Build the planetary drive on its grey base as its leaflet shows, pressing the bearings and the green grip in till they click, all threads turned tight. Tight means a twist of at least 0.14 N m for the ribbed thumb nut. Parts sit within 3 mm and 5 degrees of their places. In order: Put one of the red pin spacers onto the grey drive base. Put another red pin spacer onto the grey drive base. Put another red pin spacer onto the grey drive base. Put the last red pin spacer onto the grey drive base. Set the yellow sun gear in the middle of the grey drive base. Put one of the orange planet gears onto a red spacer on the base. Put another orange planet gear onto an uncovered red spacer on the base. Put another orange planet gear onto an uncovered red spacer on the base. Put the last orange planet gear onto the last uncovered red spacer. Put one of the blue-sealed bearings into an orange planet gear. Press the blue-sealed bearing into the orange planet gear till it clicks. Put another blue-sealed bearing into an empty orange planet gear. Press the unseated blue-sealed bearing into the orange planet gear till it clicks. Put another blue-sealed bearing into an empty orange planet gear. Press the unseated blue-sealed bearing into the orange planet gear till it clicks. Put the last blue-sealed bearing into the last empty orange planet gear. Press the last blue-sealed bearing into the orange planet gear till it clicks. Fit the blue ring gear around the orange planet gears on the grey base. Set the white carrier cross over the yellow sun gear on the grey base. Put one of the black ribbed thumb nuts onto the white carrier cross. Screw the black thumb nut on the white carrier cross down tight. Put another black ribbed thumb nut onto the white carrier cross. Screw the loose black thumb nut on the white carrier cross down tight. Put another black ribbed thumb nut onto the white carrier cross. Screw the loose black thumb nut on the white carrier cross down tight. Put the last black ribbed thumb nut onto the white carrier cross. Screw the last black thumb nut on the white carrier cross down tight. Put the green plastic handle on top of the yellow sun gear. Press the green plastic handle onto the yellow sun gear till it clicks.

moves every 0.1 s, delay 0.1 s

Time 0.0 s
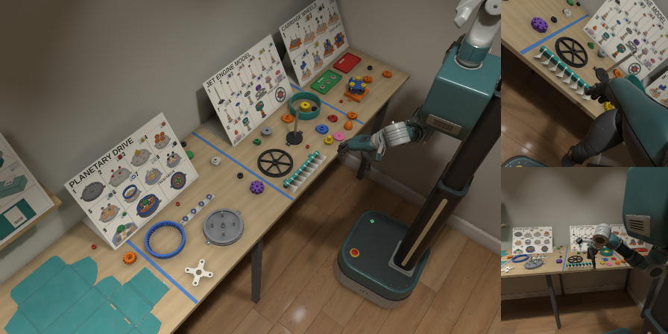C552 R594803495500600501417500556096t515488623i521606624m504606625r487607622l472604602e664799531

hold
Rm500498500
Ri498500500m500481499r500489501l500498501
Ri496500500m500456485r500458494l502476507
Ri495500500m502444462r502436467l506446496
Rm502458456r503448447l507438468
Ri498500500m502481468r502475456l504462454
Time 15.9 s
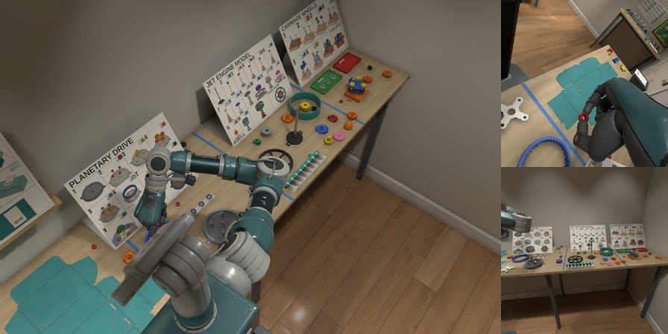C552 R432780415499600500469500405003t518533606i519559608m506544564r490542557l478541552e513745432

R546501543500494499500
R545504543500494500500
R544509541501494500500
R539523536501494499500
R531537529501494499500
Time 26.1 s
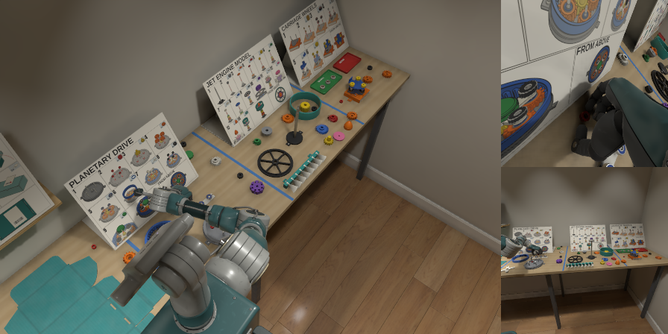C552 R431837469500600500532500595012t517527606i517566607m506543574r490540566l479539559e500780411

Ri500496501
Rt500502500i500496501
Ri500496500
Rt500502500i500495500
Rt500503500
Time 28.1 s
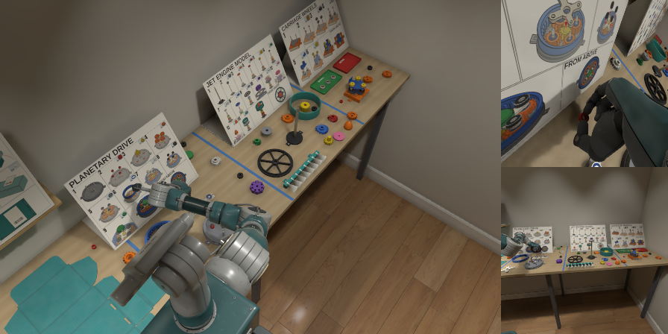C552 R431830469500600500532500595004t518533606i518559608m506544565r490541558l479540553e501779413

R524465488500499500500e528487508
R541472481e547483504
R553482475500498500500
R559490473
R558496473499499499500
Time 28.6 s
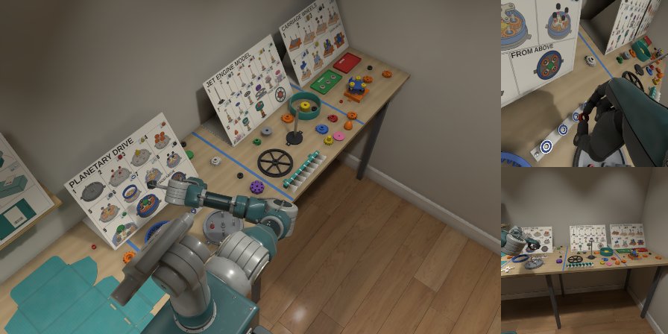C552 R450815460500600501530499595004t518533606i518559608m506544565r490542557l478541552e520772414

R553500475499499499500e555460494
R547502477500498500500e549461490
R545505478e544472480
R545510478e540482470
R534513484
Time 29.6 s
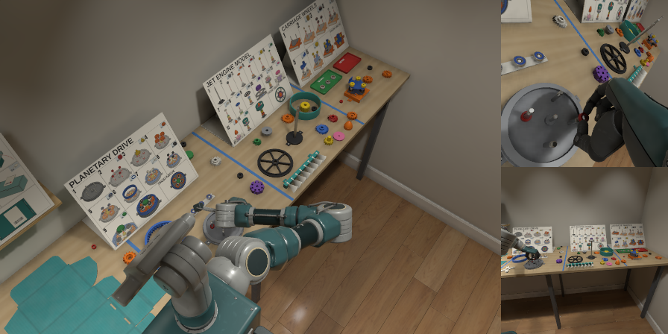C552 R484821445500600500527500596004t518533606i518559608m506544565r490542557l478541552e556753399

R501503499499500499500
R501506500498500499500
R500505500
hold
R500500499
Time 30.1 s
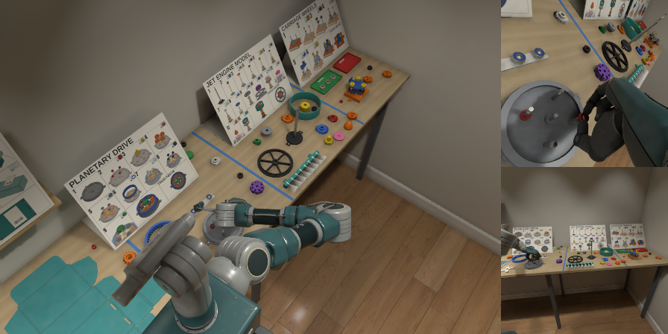C552 R485823445501600499527501596004t518533606i518559608m506544565r490542557l478541552e556754400

hold
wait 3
R500501499
R500503499
R499504499
R499505499
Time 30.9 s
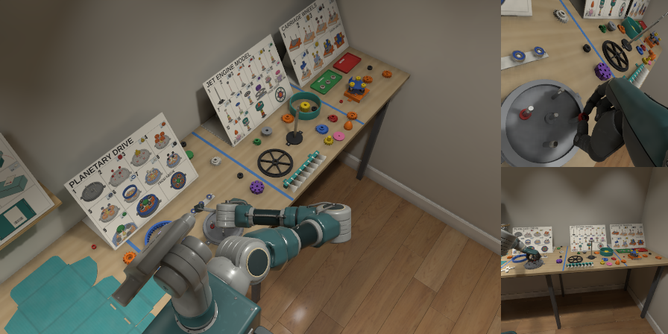C552 R485824445501600499527501596004t518533606i518559608m506544565r490542557l478541552e556754399

R499509499e499502501
R500514499e498503501
R500516499
R499515499
R499513499
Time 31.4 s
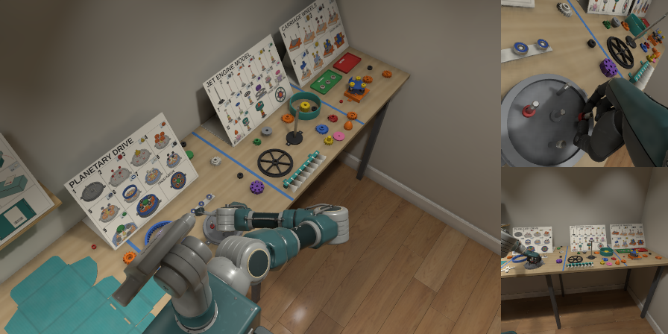C552 R485830445501600499527501596004t518533606i518559608m506544565r490542557l478541552e554756399

R500510499
R500505499
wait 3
Rt500502499
Rt500501500i500499500
Rt500499500i500501500
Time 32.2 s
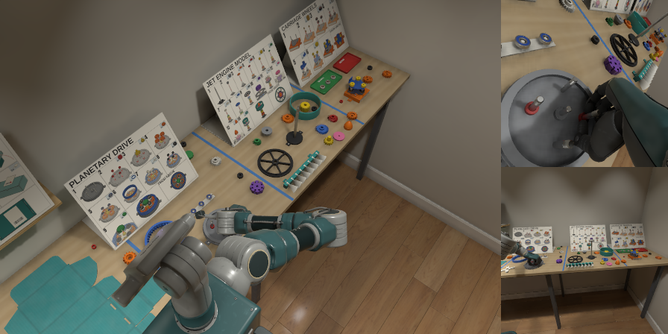C552 R485834445501600499527501596003t518533606i518559608m506544565r490542557l478541552e554759398

Rt500498500i500502500
R500501499t500498500i500502500
Rt500497500i499503500
Ri499504500
hold
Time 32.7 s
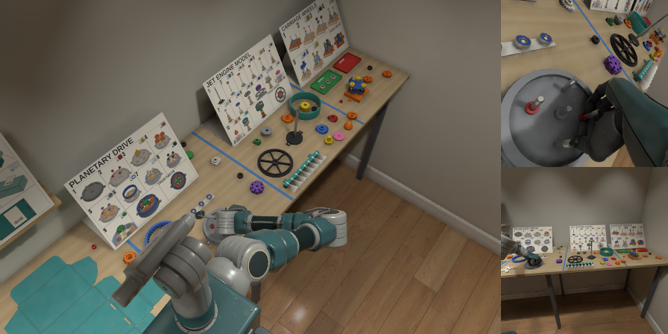C552 R485834445501600499527501596007t518530606i518560607m506544565r490542557l478541552e553759398

R500500499i499505501
R500496499
R501491500
R500483500i499503501m500500501
R499477499i500500501m500499505r500498503l501498502e505486506
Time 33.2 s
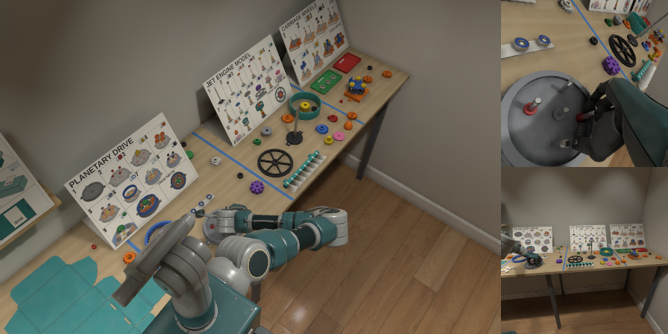C552 R485832445501600499527501596011t518529606i517565608m506544565r490542557l478541552e554758398

R499473499i500499500m500500506r500497504l501498503
R497472498t500497500i500502499m500500506r500499506l500499506
R486474492500498499500m500500505l500500504
R472477485499496499500r500501503l500500503e486499518
R458483478499492498500i500501500m500500502r500500502l500500502
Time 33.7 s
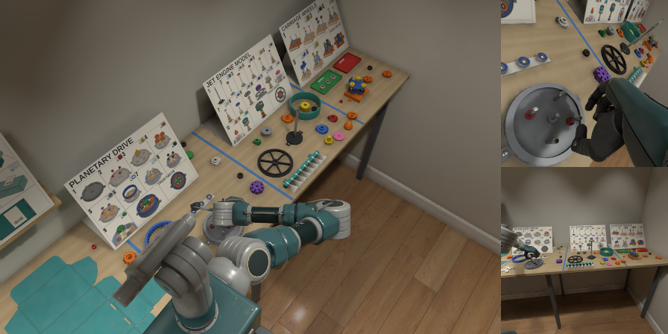C552 R481818443501600499525501597014t518527606i517568607m506544573r490540563l478540557e555753402

R449491473500488497500t499499500r500500502
R444496470500484496500m500500501
R441498469500481495500
R441499468500479495500
R441500468500479496500
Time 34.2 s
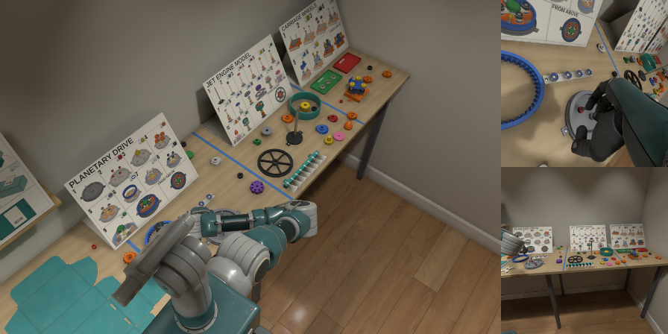C552 R453814429509600500499500600015t517526606i517568607m506544574r490540566l478539559e535767410

R442500468500480496500
R442500469501480495500
R441499470502480496500e444516498
R440499472502480496500
R439500476502480496500
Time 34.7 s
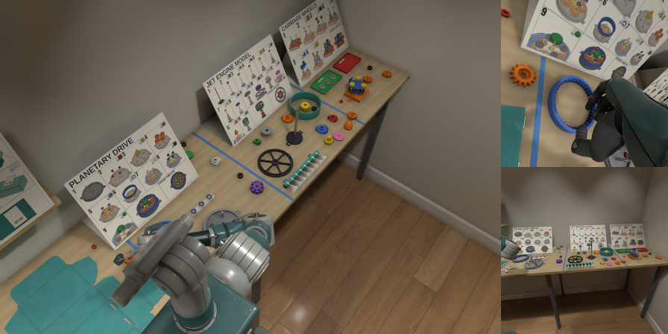C552 R422814413518598507462501593015t517526606i517568607m506544574r490540566l478539559e505782409

R438500480503479497500
R438500486503479497500
R438500493503480497500
R440500506503480497500e458485503
R442500520503480498500e465481508
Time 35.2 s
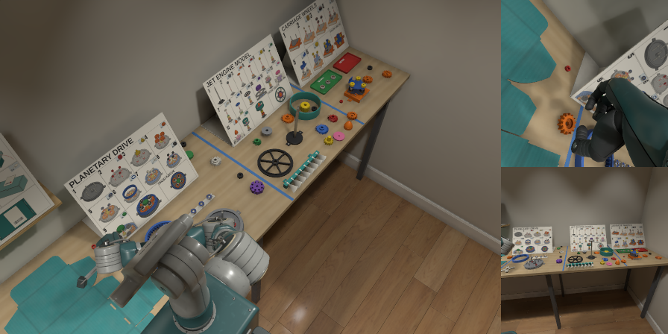C552 R388815407521596519430501572015t517526606i517568607m506544574r490540566l478539559e475782406

R447505531503482499500e471481508
R453511536503485499500
R464523530502490500500
R477534521501494501500
R489533510
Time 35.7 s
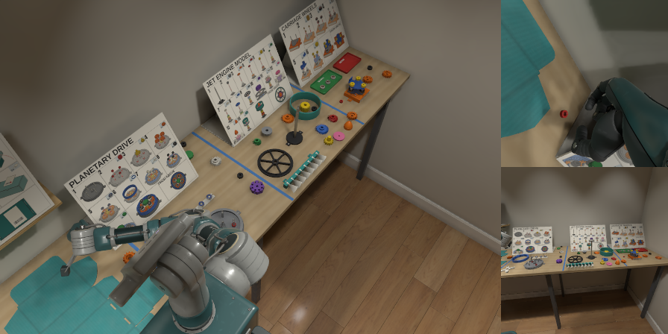C552 R363822422519594530414501550015t517526606i517568607m506544574r490540566l478539559e459774408

R498524504
R502514500
hold
R501501499
hold
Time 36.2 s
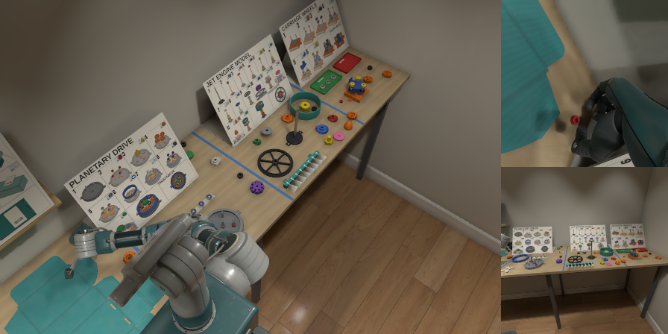C552 R361830425517594530413500549015t517526606i517568607m506544574r490540566l478539559e457775405

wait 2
R502503501
R503507502
R503512503
R503514503
R502511501
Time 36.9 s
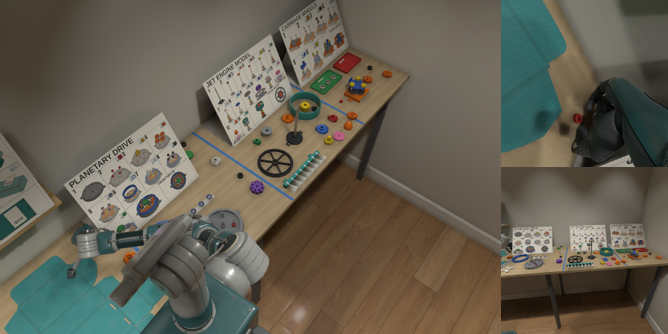C552 R362834426517594530413500549015t517526606i517568607m506544574r490540566l478539559e458776404

R501507500
R500503499
Ri500500501
hold
Rt501503500i500498501
Rt500505500i500496501
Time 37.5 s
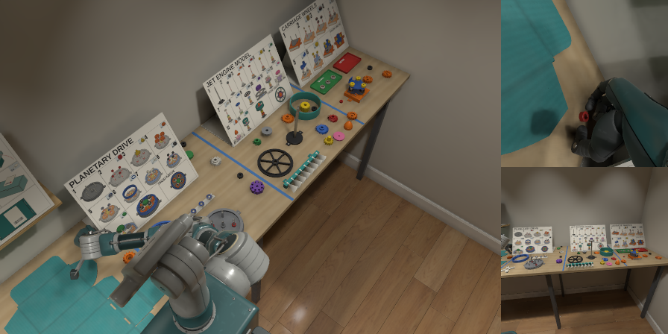C552 R362837427517594530413500549015t517526606i517568607m506544574r490540566l478539559e458777403

R501501498
Rt500503500i500495500
Ri500495500
Rt501502500i501495500
Rt500502500i500496501
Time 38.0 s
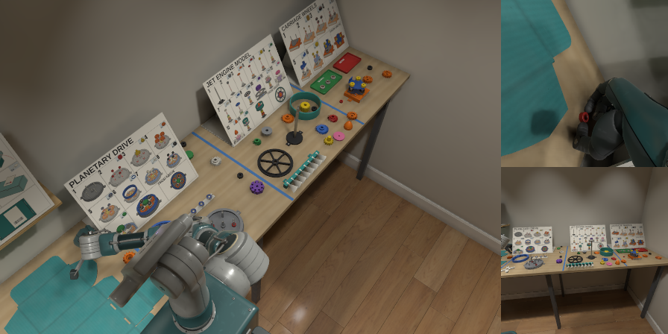C552 R362837427517594530413500549007t517531606i518562607m506544574r490540566l478539559e458777403

Rt500503500i500496501
Rt500499500i500500501
Rt500501499i500499499m500500499r500500499
Rt501502498i501497498m500500497r500500497l501500497
hold
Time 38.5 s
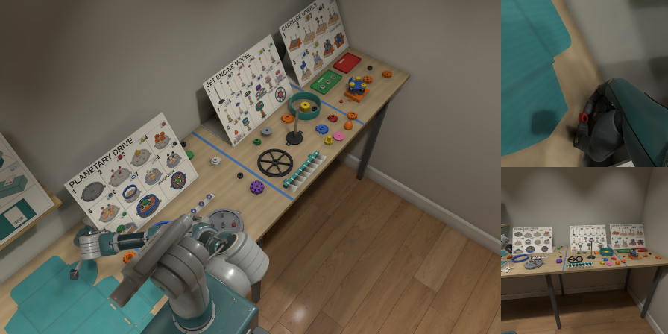C552 R362837427517594530413500549005t517531606i518560607m506544574r490540566l478539559e458777403

Rt501503499m500500497r500500497
Rm500500497r500500497l500500498
Ri500496499m500500497l500500498
R501500498t500502499m500500497r500500497l500501498
R500497497
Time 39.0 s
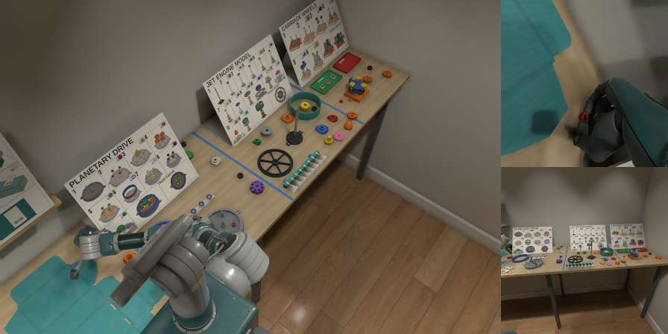C552 R362837427517594530413500549003t518533606i519559607m506544570r490540561l479540556e458777403

R499491496m500500497r500501498l500501498
R498483493t499501499i500497499
R498478489i500498500m500500499r499502500l501500500e497494504
R498476485m500500501r499501501l500500501e497494504
R500474483500499500500t500501500
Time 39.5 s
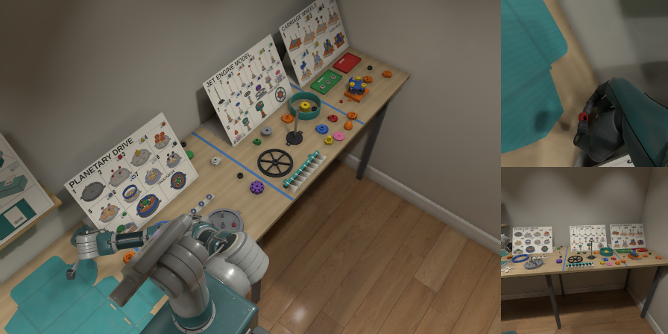C552 R362832425517594530413500549003t518533606i518559607m507544566r491541558l478541553e458776404

R508471482500495500500m500500502r500500501
R517467482500489500500
R531474475500476499500
R541484467500464499500
R546493466499456500500t501502499i501496498e558485533
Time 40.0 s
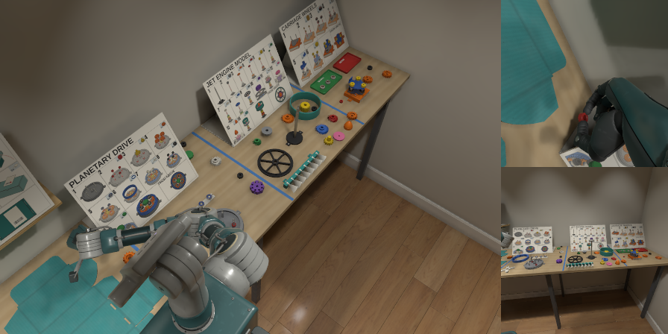C552 R368816414511594533405500532003t517533606i518559608m507544568r490542560l478541554e466774411

R546498470499453500500t500503499i501495498m500500499e557475533
R547501478499453499500r500500499e555466532
R548501486499454499500t500504498m500501498l501500499e549457530
R544500496499458500500m500501498r500501498e540452527
R539500502498464500500i501496498
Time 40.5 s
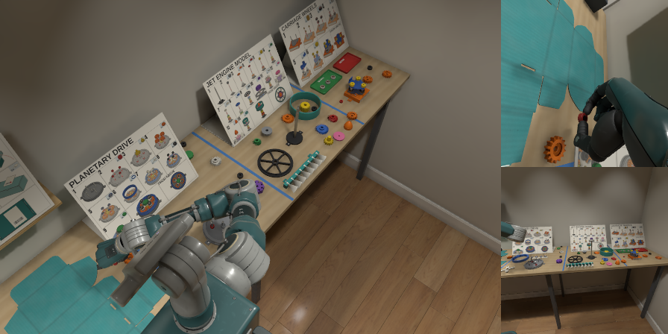C552 R392815401484594531413501451003t517533607i518558608m507544567r490541559l478541554e496760428

R535500505498468500500m500500499l500500499
R533500507499469500500
R532499509500470500500
R532499511499469500500
R536499514499464500500
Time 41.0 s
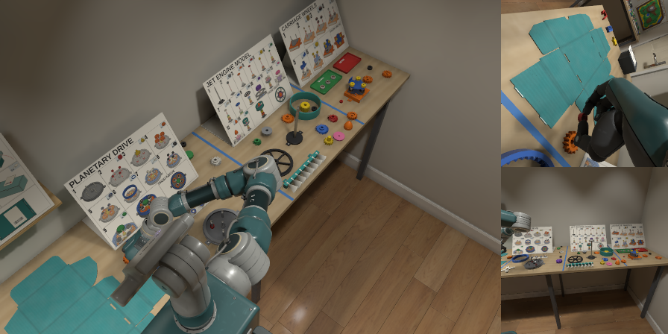C552 R411815403470594516457501410003t517533606i519558608m507544565r490542558l478541552e509744434

R540500518499458500500
R543500521499454500500
R544500523499453500500
R543499524500453500500e493495503
R543499524500453500500e492495503
